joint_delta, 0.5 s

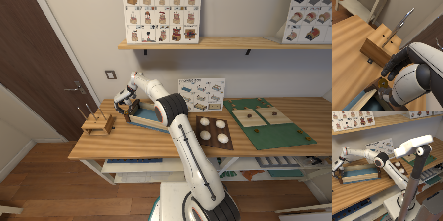R joints -29 47 58 17 73 -100, 638 470 1015, 1 0 -100, -7 100 0, 30, tips 21 41 177, 34 92 178, 9 92 178, -14 57 94, -31 55 84. Torso joints 544. Base. Head 0 44. Camera 25 158 1615, 72 0 -70, 0 -100 0

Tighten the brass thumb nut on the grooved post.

R504563404460613406477t500506499i500490500m500493499l501500500 B500500500
